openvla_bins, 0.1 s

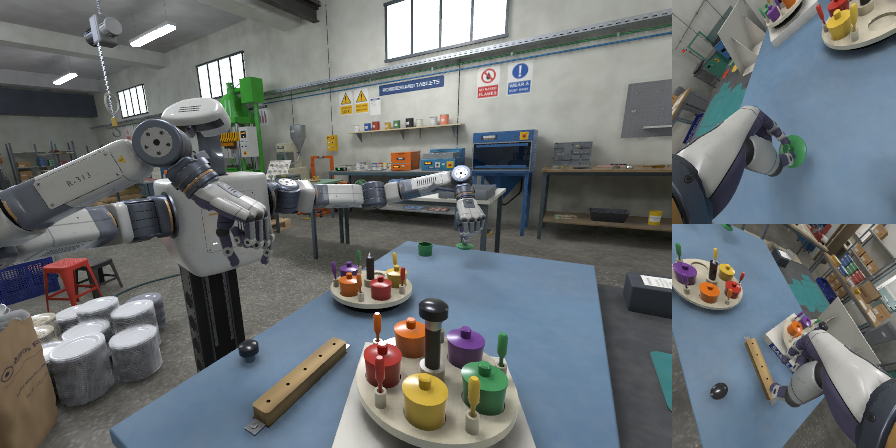R -150 58 563, 6 97 23, 100 -7 3, 21, tips 15 21 124, 15 73 126, 7 43 74, -10 40 66, -21 39 60. L 427 54 1076, 6 97 23, 9 -24 97, 3, tips 16 -34 124, 16 -59 125, 7 -45 63, -10 -43 56, -22 -42 51. Base. Camera 416, -5 -97 -23

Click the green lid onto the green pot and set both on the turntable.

128 128 128 128 128 128 57 128 128 128 128 128 128 128 128 128 128 128 128 128 128 128 118 123 144 128 142 132 0 128 128 128 128 128 128 128 128 128 128 128 128 128 128 128 128 128 128
